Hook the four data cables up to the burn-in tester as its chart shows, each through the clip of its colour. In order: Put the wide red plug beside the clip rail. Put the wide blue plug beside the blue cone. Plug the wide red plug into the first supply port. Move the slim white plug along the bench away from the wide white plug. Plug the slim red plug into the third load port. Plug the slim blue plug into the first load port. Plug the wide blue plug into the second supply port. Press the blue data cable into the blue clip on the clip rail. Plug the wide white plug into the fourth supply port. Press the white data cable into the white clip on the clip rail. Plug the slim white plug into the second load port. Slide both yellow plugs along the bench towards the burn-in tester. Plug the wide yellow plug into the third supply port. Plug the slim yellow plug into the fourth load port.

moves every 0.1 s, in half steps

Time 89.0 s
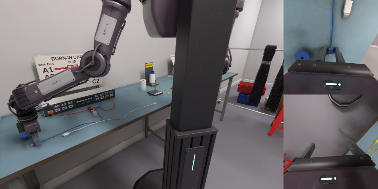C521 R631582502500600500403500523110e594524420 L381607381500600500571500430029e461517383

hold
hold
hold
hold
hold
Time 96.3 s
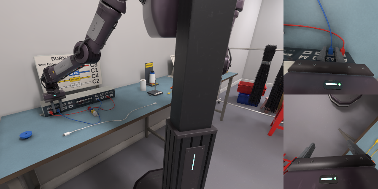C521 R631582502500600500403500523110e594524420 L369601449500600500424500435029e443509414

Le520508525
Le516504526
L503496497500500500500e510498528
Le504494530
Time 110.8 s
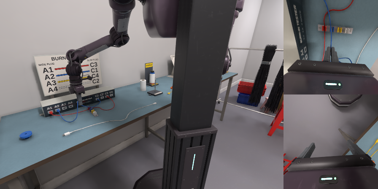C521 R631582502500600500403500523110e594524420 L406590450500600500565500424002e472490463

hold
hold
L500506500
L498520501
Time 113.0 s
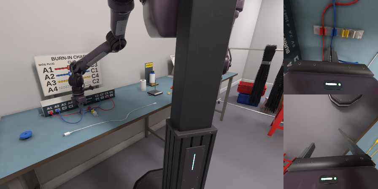C521 R631582502500600500403500523110e594524420 L406607451500600500566500424002e468496457

hold
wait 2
L511502494500484500500
L517502489500464500500
L520502484499454498500
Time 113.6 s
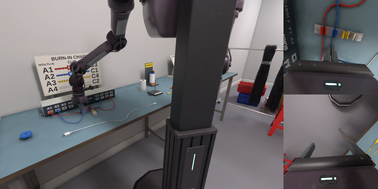C521 R631582502500600500403500523110e594524420 L407607450499600501575501434002e469495458

L520502484499452498500e494482512
L520502484499452498500
L522502485499450498500
L523502487499450498500
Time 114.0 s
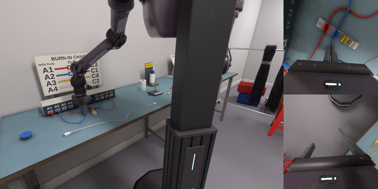C521 R631582502500600500403500523110e594524420 L410607448500600501592501460002e468491461

L524502491499450498500
L525502493499450498500
L525502493499450498500
L522502492499456498500e509496505
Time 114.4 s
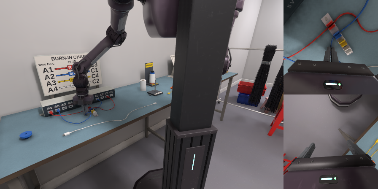C521 R631582502500600500403500523110e594524420 L413607447499600500600501497002e468487464

L518502493499466498500e511500501
L513502494500480497500
L509502495
hold
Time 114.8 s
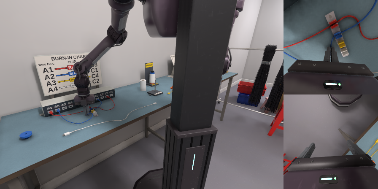C521 R631582502500600500403500523110e594523420 L416607446500600501598500518002e469487464

hold
hold
L502498499500500500500
hold
hold
hold
L500500497500500500519
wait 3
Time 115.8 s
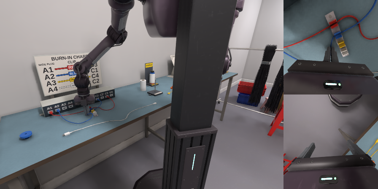C521 R631582502500600500403500523110e594523420 L416607446500600501598500518007e469487464

hold
L500498500
hold
hold
L502496499
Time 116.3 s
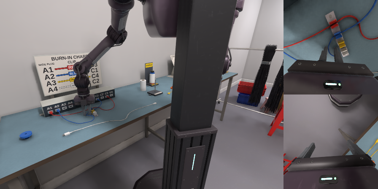C521 R631582502500600500403500523110e594523420 L416607446500600501598500518021e469487464

hold
hold
hold
L493492498
L489486496497500500500
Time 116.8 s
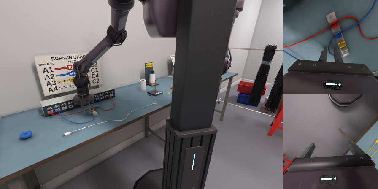C521 R631582502500600500403500523110e594523420 L415605446500600500598500518021e469487464

L492478496
L497474497
L499480498
hold
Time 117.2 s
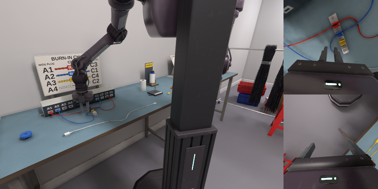C521 R631582502500600500403500523110e594523420 L414601446500600499598500518021e469485465

hold
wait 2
L501480494500502500508
L500462487501508502500
L497456464503522500500
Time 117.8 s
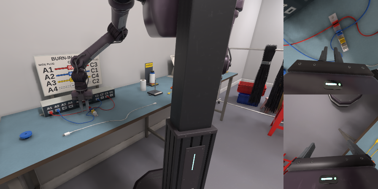C521 R631582502500600500403500523110e594523420 L414597445500600500599500515021e470483466

L493462437502536499500
L489478416500548500500
L487494408500554500500
L485500404500554500500
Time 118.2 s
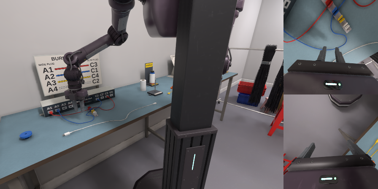C521 R631582502500600500403500523110e594523419 L412592428500600500598500482029e469490462

L486502406500554500500
L488506412500552500500e476544455
L489508422500548500500
L492508432500542500500
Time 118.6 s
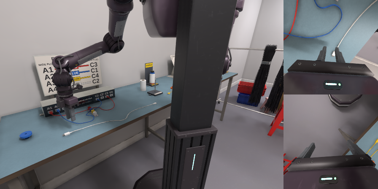C521 R631582502500600500403500523110e594523420 L408593409500600500584500445029e465500453

L494506441500534500500
L495504453500526500500
L496504463500520500500
L498502481500512500500
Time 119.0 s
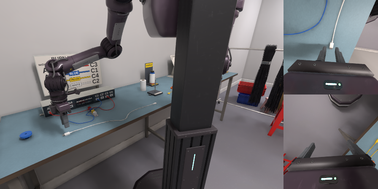C521 R631582502500600500403500523110e594523420 L407595399500600500571500430029e463505445

L501500494
L502498499
hold
hold
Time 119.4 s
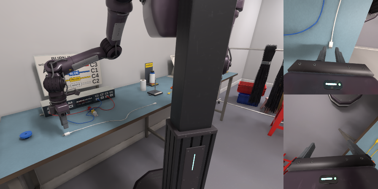C521 R631582502500600500403500523110e594523420 L407595398500600500569500427029e463506444

L504520499500504500500
L507540502500506500500
L507544502500506500500
L503540500
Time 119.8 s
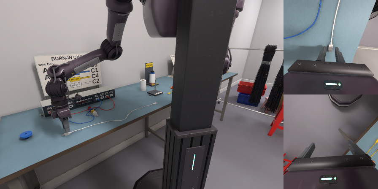C521 R631582502500600500403500523110e594523420 L408602398500600500566500425029e463507443

L502532499
L502522499
L502510499
hold
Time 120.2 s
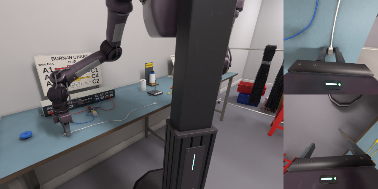C521 R631582502500600500403500523110e594523420 L408607399500600500566500425029e463508442

hold
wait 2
L502500499500502500471
hold
hold
